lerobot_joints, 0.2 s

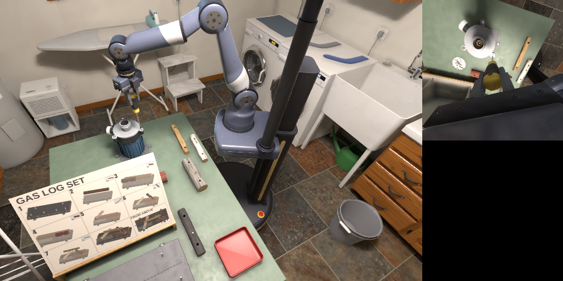R joints -11 31 73 1 77 -140, 532 91 1126, 0 1 -100, -50 -87 -1, 31. Torso joints 572. Base. Camera 197 848 1724, 0 -68 -74, -100 -4 5
{"j1.pos": -10.6, "j2.pos": 30.6, "j3.pos": 72.6, "j4.pos": 0.6, "j5.pos": 76.7, "j6.pos": -139.8, "grip.pos": 28, "t1.pos": 571.9, "forward.pos": 0.0, "left.pos": 0.0, "turn_left.pos": 0.0}

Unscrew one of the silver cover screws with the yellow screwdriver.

{"j1.pos": -10.7, "j2.pos": 30.7, "j3.pos": 72.7, "j4.pos": 0.4, "j5.pos": 76.6, "j6.pos": -140.2, "grip.pos": 20, "t1.pos": 571.8, "forward.pos": 0.0, "left.pos": 0.0, "turn_left.pos": 0.0}
